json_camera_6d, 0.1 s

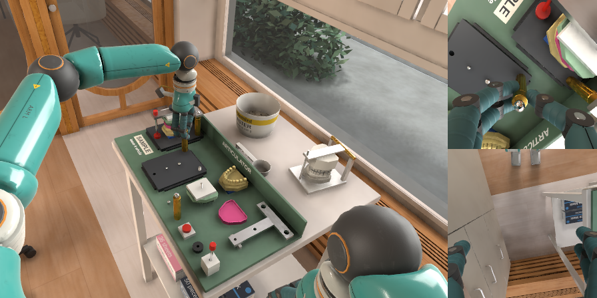R 111 262 434, -7 76 65, -40 -62 68, 126, tips 0 -75 146, 12 74 147, -12 74 147. L -113 -50 962, -7 76 65, 33 -59 73, 7, tips 0 12 145, 12 -12 146, -12 -11 146. Camera 1553, 7 -76 -65
{"right": {"position": [0.111, 0.262, 0.434], "rotation": [-0.912, 0.215, -0.349, -0.404, -0.616, 0.676], "gripper": 0.126, "thumb": [0.000, -0.075, 0.146], "index": [0.012, 0.074, 0.147], "middle": [-0.012, 0.074, 0.147]}, "left": {"position": [-0.113, -0.050, 0.962], "rotation": [-0.941, -0.263, 0.212, 0.331, -0.593, 0.734], "gripper": 0.007, "thumb": [0.000, 0.012, 0.145], "index": [0.012, -0.012, 0.146], "middle": [-0.012, -0.011, 0.146]}}

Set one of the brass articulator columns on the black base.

{"right": {"position": [0.111, 0.262, 0.435], "rotation": [-0.912, 0.215, -0.350, -0.405, -0.616, 0.676], "gripper": 0.126, "thumb": [0.000, -0.075, 0.146], "index": [0.012, 0.074, 0.147], "middle": [-0.012, 0.074, 0.147]}, "left": {"position": [-0.112, -0.049, 0.963], "rotation": [-0.675, -0.516, 0.527, 0.734, -0.401, 0.548], "gripper": 0.000, "thumb": [0.000, 0.001, 0.140], "index": [0.012, -0.003, 0.142], "middle": [-0.012, -0.004, 0.143]}}
